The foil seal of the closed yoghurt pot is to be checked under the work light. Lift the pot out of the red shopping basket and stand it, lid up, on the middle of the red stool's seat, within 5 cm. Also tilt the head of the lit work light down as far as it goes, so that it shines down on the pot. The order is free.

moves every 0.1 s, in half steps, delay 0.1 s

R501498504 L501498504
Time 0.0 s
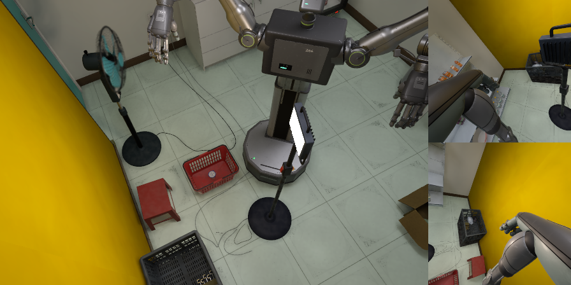C560 R440703478500600500468500405114t518487647i525624648m505625649r485625645l467623622e472671581 L656736415500600500533500595114t518513647i525376648m505376649r485375645l467377622e725681502

hold
L502500501
L502504499501500502500
L503508497502502506500
L504514493502502508500
L505518490503504510500
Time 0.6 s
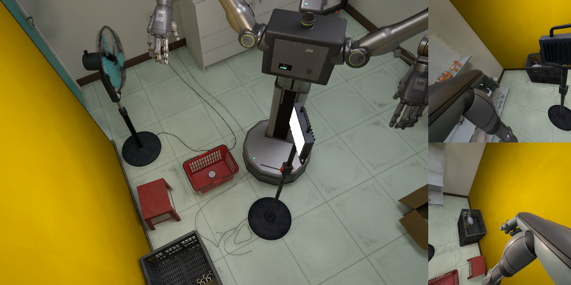C560 R440703478500600500468500405114t518487647i525624648m505625649r485625645l467623622e472671581 L656737414498600501533500594114t518513647i525376648m505376649r485375645l467377622e725682501

L506522486503504512500
L504526484504504513500
L504530484504504515500
L501534483504504515500
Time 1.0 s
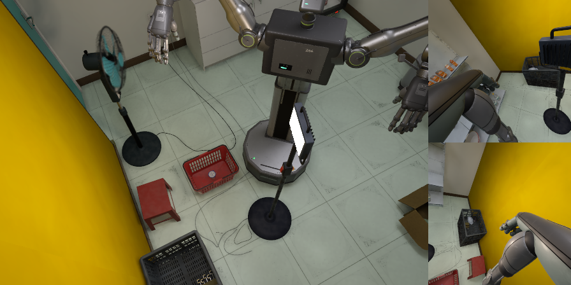C560 R440703478500600500468500405114t518487647i525624648m505625649r485625645l467623622e472671581 L656741411492600503535500594114t518513647i525376648m505376649r485375645l467377622e731689496

L501538481505504517500
L498542480505504517500
L498544480506506519500
L496546480507506519500
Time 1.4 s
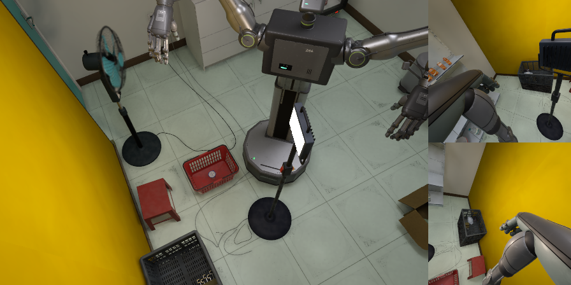C560 R440703478500600500468500405114t518487647i525624648m505625649r485625645l467623622e472671581 L656747408482598506537501593114t518513647i525376648m505376649r485375645l467377622e738700488

L494546481507506519500
L493548481507504519500e525578457
L489546484506504519500e525592451
L487546485506504519500e524596453
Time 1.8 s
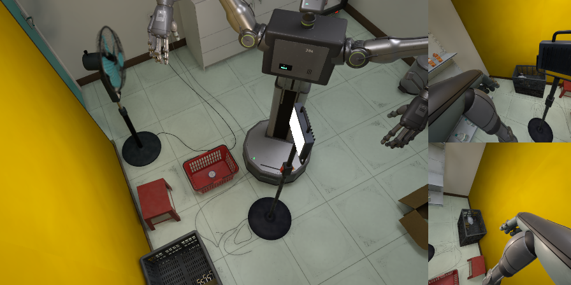C560 R440703477500600500468500405114t518487647i525624648m505625649r485625645l467623622e472671581 L654755404472595511540501592114t518513647i525376648m505376649r485375645l467377622e743713480

L488544487505504517500e517590458
L487542489505502517500
L487538491504502515500
L486532494504502513500
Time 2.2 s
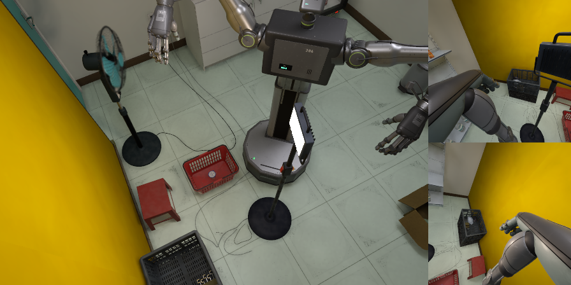C560 R440703477500600500468500405114t518487647i525624648m505625649r485625645l467623622e472671581 L651762401463591515542502591114t518513647i525376648m505376649r485375645l467377622e747728473

L488528495503502512500
L489522497503502510500
L493518498502502508500
L494512502
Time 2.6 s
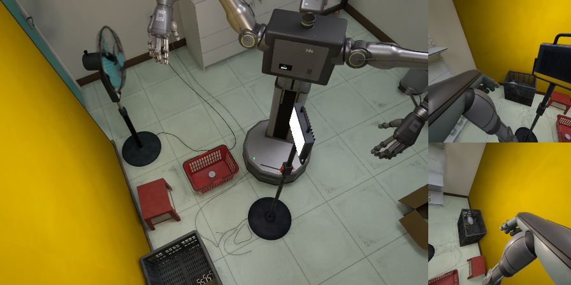C560 R440703477500600500468500405114t518487647i525624648m505625649r485625645l467623622e472671581 L649767400457588518543503590114t518513647i525376648m505376649r485375645l467377622e748738469

L497506503
hold
L499498504500500500500
L501498504
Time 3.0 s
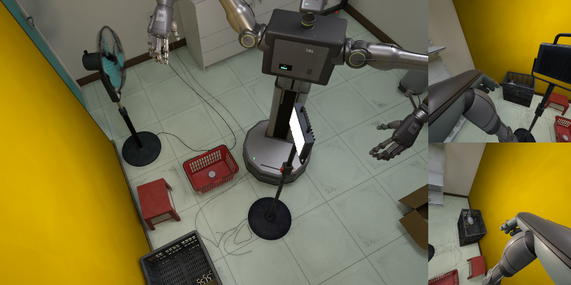C560 R440703477500600500468500405114t518487647i525624648m505625649r485625645l467623622e472671581 L648768400456588518543503590114t518513647i525376648m505376649r485375645l467377622e748742467

hold
hold
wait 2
L502496508
L503496510
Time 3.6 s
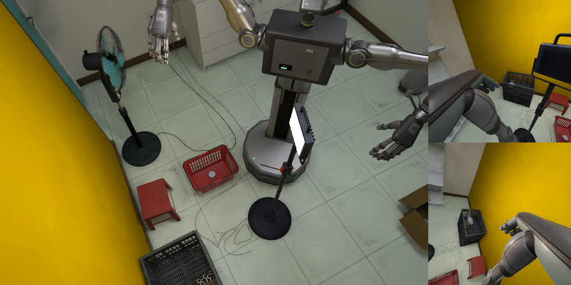C560 R440703477500600500468500405114t518487647i525624648m505625649r485625645l467623622e472671581 L648768399456588518543503590114t518513647i525376648m505376649r485375645l467377622e748742467

hold
hold
hold
hold
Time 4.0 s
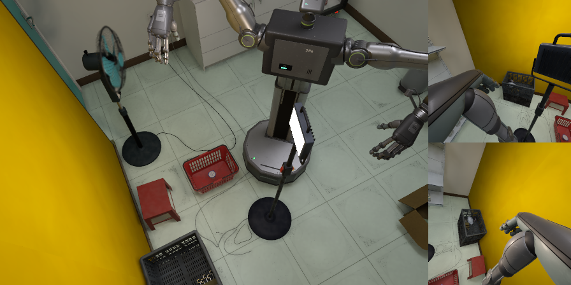C560 R440703478500600500468500405114t518487647i525624648m505625649r485625645l467623622e472671581 L648768400456588518543503590114t518513647i525376648m505376649r485375645l467377622e748740469

R490498517495494497500t500501500i500499500m500499500r500499500 L497504503501500504500t500499500i500501500m500501500r500501500
R480498531488488493500t500504501i500496501m500496500r500496500l500497502 L493508504504500505500t500496501i500504501m500504500r500504500l500503502
R467504545480478489500t500507501i500493501m500493500r500493500l500495503 L487512506504500507500t500493501i500507501m500508500r500508500l500505503
R459516547475472486500t500509501i500491501m500490500r500490500l500492504 L481512507505500509500t500491501i500509501m500510500r500510500l500508504
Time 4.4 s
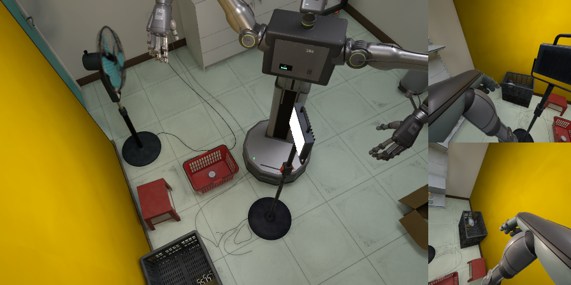C560 R439703480502600497471497404114t518490648i525621649m505622649r485622645l467621623e469674583 L648769400454586520543503590114t518510648i525379649m505378649r485377645l467379623e748741468

R454546534479468485500t500511500i500490500m500489500r500489500l501492504 L477516507505500511500t500489500i500510500m500511500r500511500l501508504
R450580514487468483500t500511500i500490500m500489500r500489500l501491504 L474522505506500513500t500489500i500510500m500511500r500511500l501509504
R453610495497474482500t500510500i500491500m500489500r500489500l500492503 L473528501506500515500t500490500i500509500m500511500r500511500l500508503
R456630484508480483500t500510500i500490500m500489500r500489500l500490502 L475532499507500517500t500490500i500510500m500511500r500511500l500510502
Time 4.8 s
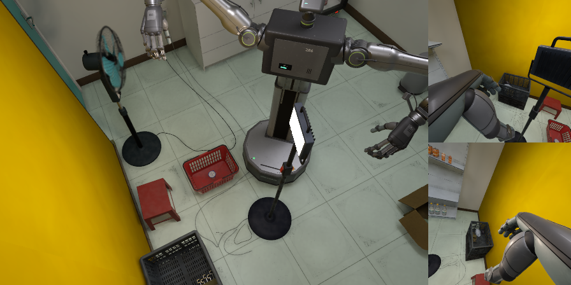C560 R432711484512598486487488402088t518503648i525608650m505609649r485609645l467611628e449694591 L644772401449583522543503590087t518497648i525392650m505392649r485391645l467389628e748749465

R464640483516486483500t500511500i500490500m500489500r500489500l500490501 L475534499509500518500t500496500i500508500m500505500r500505500l500504501
R468640490518490484500t500510500i500491500m500489500r500489500l500490500 L475534501509500518500t500497500i500502500m500505500r500504500l500504500
R477620500515494487500t500510500i500491500m500495500r500495500l500496500 L478528504507500517500t500497500i500502500m500502500r500502500
R485596506512496490500t500503500i500496500m500495500r500495500l500496500 L483520505506500513500t500494500i500502500
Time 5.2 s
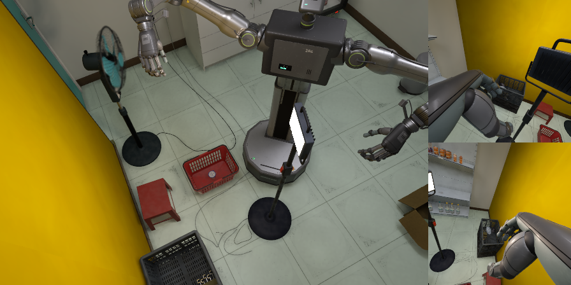C560 R425733481523597495495496400063t518515648i525597650m505595649r485595645l467597630e436710586 L639777400441576526543502590073t518490648i525399650m505400649r485399645l467397630e747760462

R488574510508496493500t500502500i500495500m500496500r500497500l500497500e467562487 L485514506505500511500t500501500i500499500
R492566509508496493500m500499500e463580480 L487512504505498509500t500499500i500501500
R493568506508496493500t501513498i500491498m500497499e465582479 L488516501505498509500
R495590504510494491500t500502500i500499500m500499500 L484522501505500511500
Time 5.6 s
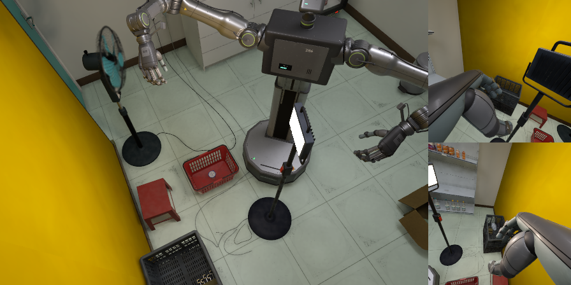C560 R423745482527596500497501400055t518518648i525591650m505592649r485592645l467594630e431721584 L636779401436572528543502590070t518488648i525400650m505401649r485400645l467399630e746768461

R497616505513492486500t500509499i500496499m500496500 L478528502506500515500
R513632502511486482500t499495501i500504501m500500501 L473532501507500519500
R536630494507480481500 L471532502508500521500
R570602476498472486500 L470534503510500520500
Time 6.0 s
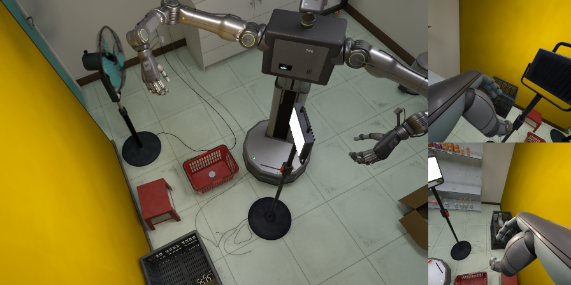C560 R424765482535593509503508400047t518524648i525588649m505590649r485592645l467594630e426735581 L631784401430565531542502591068t518487648i525401650m505401649r485400645l467399630e743778460

R598562457488464489500t500498500i500501500m500501500 L470534503510500520500
R619514445482460495500 L471534502509500518500
R628478438477460498500 L473534501509498518500
R630454437473462501500 L473534501509498518500
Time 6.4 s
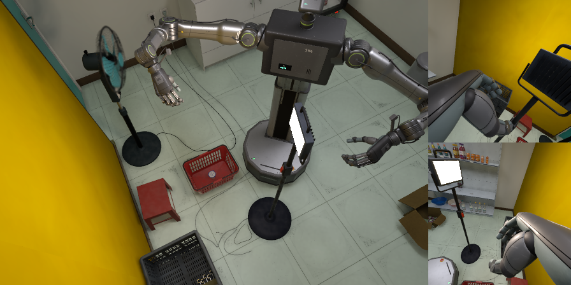C560 R439775475539592511523502403052t518521648i525590649m505591649r485592645l467594630e421754573 L625789401424555534542502591068t518487648i525401650m505401649r485400645l467399630e739792459

R628442440471464502500 L471536502508498521500
R626436445470464503500 L471534502508500521500
R624436445468462505500 L470534503508500521500
R623436444468462505500 L470534503509500518500
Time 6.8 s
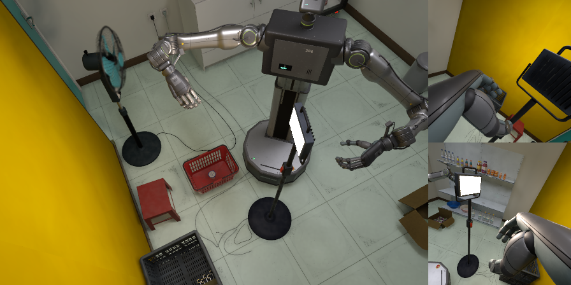C560 R457767465536593505540490409052t518521648i525590649m505591649r485592645l467594630e420766556 L621794401418545536541502591068t518487648i525401650m505401649r485400645l467399630e733805460

R623436444468462505500 L470536503509500518500
R623436442470464504500 L470536503509500518500
R623434444470464504500 L470534503510498520500
R626434445472464504500 L470534504510498520500
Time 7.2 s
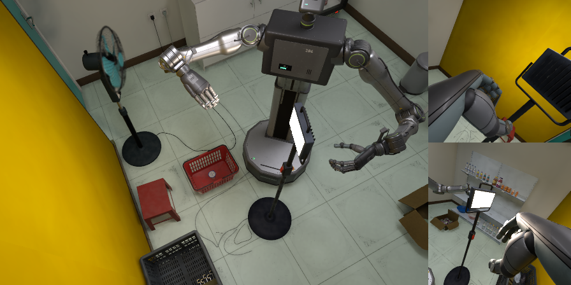C560 R476757455532595496559477423052t518521648i525590649m505591649r485592645l467594630e423772531 L615800401414534538541501591068t518487648i525401650m505401649r485400645l467399630e726818462

R624434447472464504500 L470534503509498518500
R625434449474466503500 L470534503507500519500
R623432452474466503500 L468534503507500519500
R624430454472466504500 L466534504507500519500
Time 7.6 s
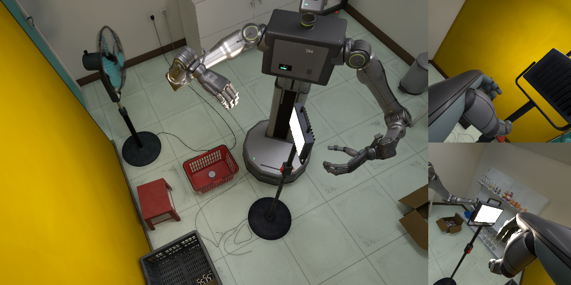C560 R499746444531594487576467443052t518521648i525590649m505591649r485592645l467594630e434774503 L609806401411521540541501591068t518487648i525401650m505401649r485400645l467399630e717830465

R623428456472466504500 L466534504509500518500
R623428458473466506500 L462534507509500518500
R623428458472468504500 L457532508509498518500
R623430458472466504500 L449528513509498516500
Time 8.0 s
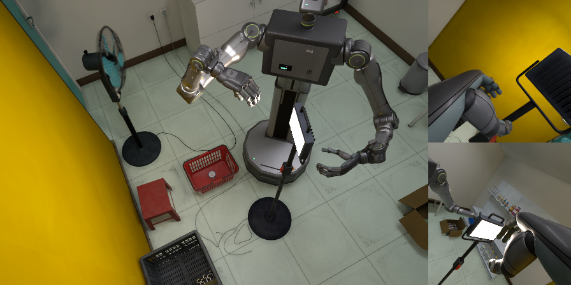C560 R519734435532593479586463464052t518521648i525590649m505591649r485592645l467594630e451770479 L603811401409509541541500591068t518487648i525401650m505401649r485400645l467399630e707840469

R624432460472466504500 L446524516506498513500
R624436462473466506500 L445516520505500509500
R627440465474468505500 L447510524
R632450468475468507500 L449502525501500502500
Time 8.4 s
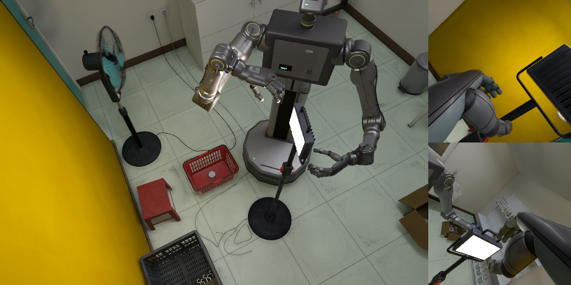C560 R540723428534590472592462488052t518521648i525590649m505591649r485592645l467594630e471762462 L595815403408500540540500592068t518487648i525401650m505401649r485400645l467399630e695849474

R633466470477470507500 L453498524
R620506467481476506500 L460498520
R598546465487484504500 L467498516
R566568468 L473498514
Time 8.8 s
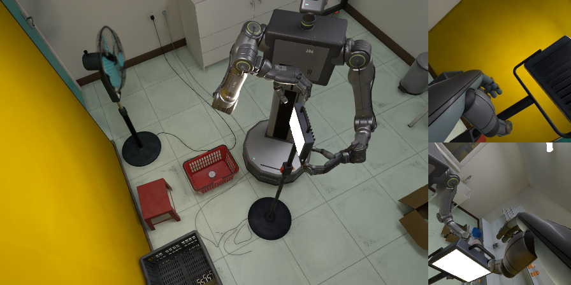C560 R561719422535588467594465507052t518521648i525590649m505591649r485592645l467594630e493757452 L587815407408500540540500592068t518487648i525401650m505401649r485400645l467399630e686854476

R538566474 L474496512
R517542487 L482496509
hold
R501504504
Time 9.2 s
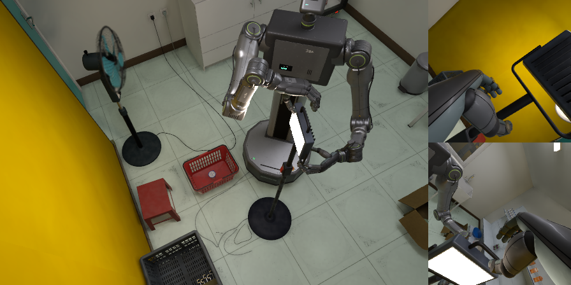C560 R568729417535587466594466510052t518521648i525590649m505591649r485592645l467594630e503766449 L584815408408500540540500592068t518487648i525401650m505401649r485400645l467399630e681856477

R502500506 L499498504
R501500504500498500500
hold
hold
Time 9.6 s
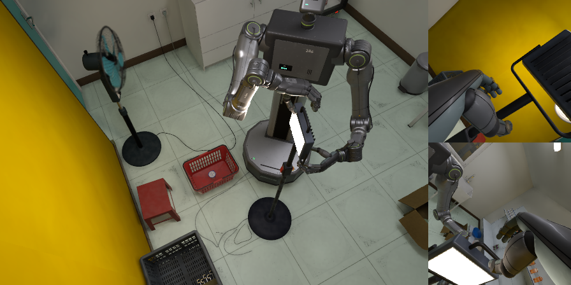C560 R569730417535587466593466510052t518521648i525590649m505591649r485592645l467594630e504767449 L584815408408500540540500592068t518487648i525401650m505401649r485400645l467399630e681856477

hold
hold
R498496507
R496496509 L497498505
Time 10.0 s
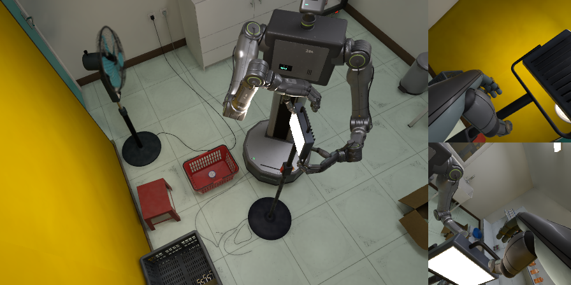C560 R568730417536587466593466511052t518521648i525590649m505591649r485592645l467594630e504767449 L584815408408500540540500592068t518487648i525401650m505401649r485400645l467399630e681856477

R496496509 L497498503
hold
hold
R497498505
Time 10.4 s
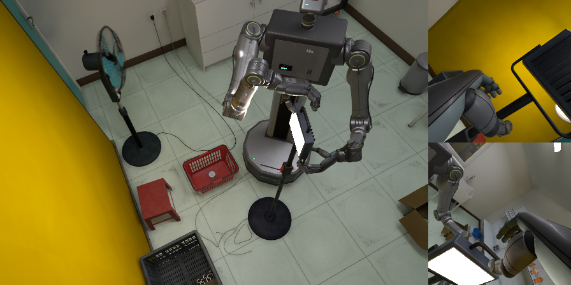C560 R568729417536587466593466511052t518521648i525590649m505591649r485592645l467594630e504767449 L583815408408500540540500592068t518487648i525401650m505401649r485400645l467399630e681856477

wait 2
R502514499t500504500i500496500m500496500r500496500l500497500 L482500509t500497500i500503500m500504500r500503500l500503500
R506530492t500506500i500494500m500494500r500495500l500496500 L465502516t500496500i500504500m500505500r500505500l500505500
R511546487r500495500l500496500 L450502523t500496500m500505500r500505500
R513548486500502500500t500505500i500494500m500494500r500495500l500495500 L447502524t500496500i500505500m500505500r500505500l500504500
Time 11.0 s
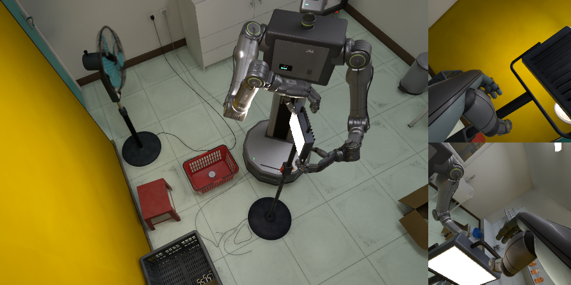C560 R569731417536587466593466511046t518524648i525587649m505588649r485589645l467592630e504769449 L582815409408500540540500592064t518485648i525404650m505404649r485403645l467402630e678857478

R515546487t500504500i500494500m500494500r500495500l500495500 L448500523t500496500i500505500m500505500r500505500l500504500
R516540489t500504500i500494500m500494500r500495500l500495500 L457498523t500496500i500506500m500505500r500505500l500504500
R511526495t500505500i500494500m500494500r500495500l500495500 L470496517t499496500i500506500m500505500r500505500l500504500
Rt500505500i500494500m500494500r500495500l500495500 Lt499496500i500507500m500505500r500505500l500504500
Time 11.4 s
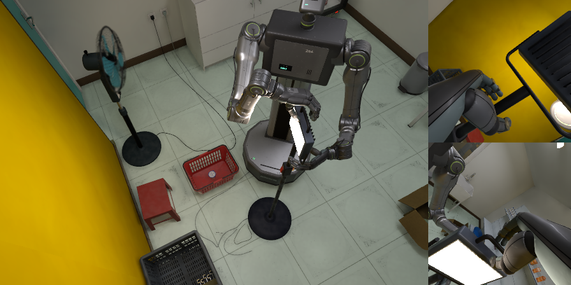C560 R572740414535587466594466510032t518529648i525579649m505580650r485582645l467585630e509776450 L572816412408500540540500592052t518480648i525410650m505411649r485410645l467407630e668860481

R501502502t500505500i500494500m500494500r500495500l500495500 Lt500496500i500507500m500505500r500505500l500505500
Rt500505500i500494500m500494500r500495500l500495500 Lt500495500i500507500m500505500r500505500l500505500
Rt500505500i500494500m500494500r500495500l500495500 Lt500495500i500507500m500505500r500505500l500505500
Rt500505500i500494500m500494500r500495500l500494500 Lt500495500i500507500m500505500r500505500l500505500
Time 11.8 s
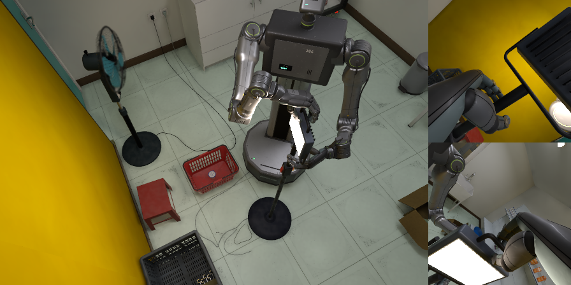C560 R572741413535587466594466510019t518535648i525572650m505572650r485576645l467579630e510778450 L571816413408500540540500592039t518475648i525419650m505417649r485416645l467413630e665861481

R499498504t500505500i500493500m500494500r500495500l500494500 Lt500495500i500507500m500505500r500505500l500505500
Rt500505500i500493500m500499499r500495500l500494500 Lt500494500i500507500m500505500r500505500l500505500
Rt500505500i500493500r500495500l500494500 Lt500494500i500507500m500505500r500505500l500505500
Rt500506500r500499500l501494500 Lt500494500i500507500m500505500r500505500l500505500
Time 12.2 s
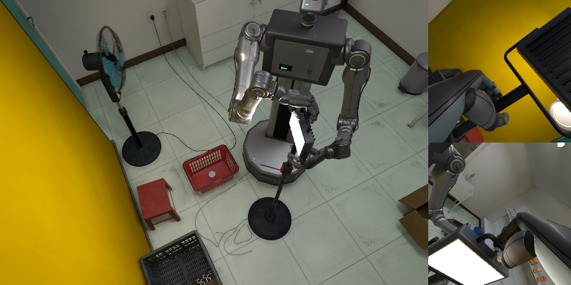C560 R572741413535587466594466510007t518541648i525564650m505569650r485570645l467571630e510778450 L571816413408500540540500592026t518469648i525427650m505423649r485422645l467419630e665861481

R495498504499500498500t500506500i500498499l501494500 Lt500494500i500503499m500505500r500505500l500506500
R486500502502500491500t500506499i500497498l500495500 Lt500494500i500502499m500505500r500505500l500506500
R478502502502500485500t500502499i500494498r500499500l500496500 Lt500494500m500505500r500501500l500506500
R467502501503500474500t501515494i499486496m500495498r500496499l500496500 Lt500499499m500506499l501506500
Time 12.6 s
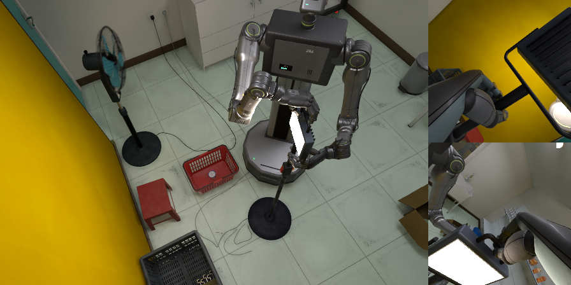C560 R572741413537587466593464510002t518548648i525564650m505570649r485571645l467564630e510778450 L571816413408500540540500592016t518463649i525429650m505429650r485427645l467426630e665861481

R458504500503500466500t503528487i498477492m500490496r501493497 Lt501489497i500508498m500502499r500503499l501503500
R450510500504500457500t504536481i497472488m501488495r501492497 Lt502474490i499516494m500506496r500505498
R446514499505500453500i499472487m501490495 Lt504460483i499522491m500509495r500506498l501504499
R447516497506500450500t506537481m501492496r500496498 Lt505459481i498522490m500510495r501506498
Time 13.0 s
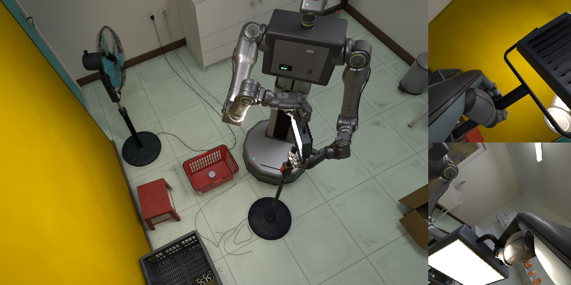C560 R567742413553579468584447509000t518549647i521563650m505566648r485568644l467561630e502786454 L571816413408500540540500592012t518461648i525431649m505430649r485428645l467428631e665861481

R448520499506500450500t505536481r500495498
R448524499506500450500i499475488 Lt505461482
R449526498506500450500 L501500502
R452530499506500448500 Li502522491
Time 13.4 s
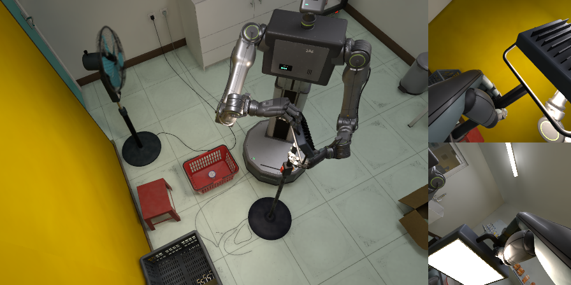C560 R562744412570565470569428508000t519549647i524562650m506566648r485568644l467561630e493799461 L571815413408501540540501592011t517460647i522432649m504431649r485428645l466428631e665861481

R454532499506502448500
R456536500506502450500
R458538500506500450500
R463538500506500455500
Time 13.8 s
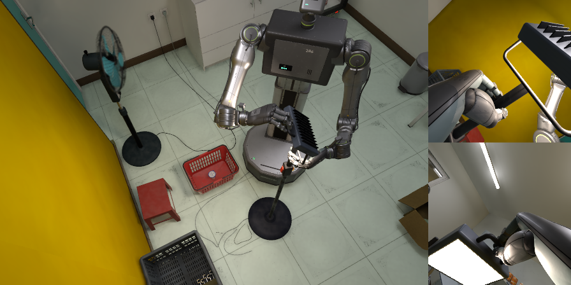C560 R555748411587541472544410505000t519550647i524562650m506566648r485568644l467561630e491814471 L571816413409501540540501591010t519460647i525432649m504431649r486428645l467428630e665861481

R466536499506500457500
R471534500505502461500
R475532501506500463500
R480528502506500469500 Lt503463483l500505499
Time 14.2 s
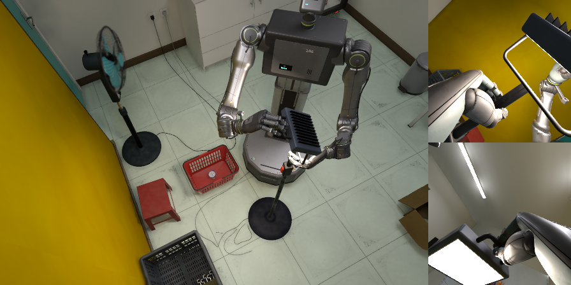C560 R551753411594520472522402503000t519550647i524562650m506566648r485568644l467561630e493826479 L571816413409501540540501591010t519460647i525432649m504431649r486428645l467428630e665861481

R484522503504500478500t503535482
R488512501502500493500
R490506501501500504500t505535481r501495498
R490504501
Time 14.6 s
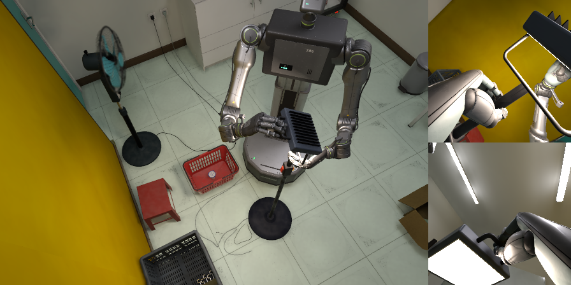C560 R551754411596510473511401502000t518551646i524564650m506567649r485570645l467561630e497831483 L571816413409501540540501591010t518460647i525432649m504431649r486428645l467428631e664861481

hold
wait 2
Rt504533483i499477491r501496499 Lt503465485i498521492
R490504503t502517493i500487496m500496498r500498499 Lt501482494i499510496m501504498r500503499l500503499
R488502503502500501500t500499500i500499500m500499500r499500500 L502500499t501500500i501500500m500500501r500499500l500499500
